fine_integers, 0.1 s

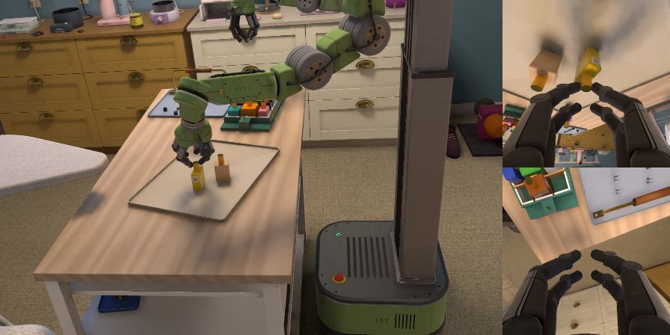R 483 -401 206, 0 0 -100, 94 -34 -1, 14, tips 18 -15 146, 18 15 147, -18 15 146, -18 -15 146. L 532 327 91, 23 -40 -89, 86 50 0, 13, tips 18 14 147, 18 -15 147, -18 -15 146, -18 14 146. Base. Camera 136 1559 768, 17 -85 -49, -99 -14 -9
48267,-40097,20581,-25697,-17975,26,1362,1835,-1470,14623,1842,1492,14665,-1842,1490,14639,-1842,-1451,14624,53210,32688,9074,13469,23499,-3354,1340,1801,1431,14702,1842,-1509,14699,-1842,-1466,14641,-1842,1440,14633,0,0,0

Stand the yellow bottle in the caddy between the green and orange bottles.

48269,-40091,20582,-25690,-17971,18,1368,1835,-1441,14638,1842,1505,14689,-1842,1447,14650,-1842,-1460,14620,53196,32725,8346,13462,23510,-3325,0,1801,461,14239,1842,-134,14084,-1842,-213,14084,-1842,237,14077,2,1,-1
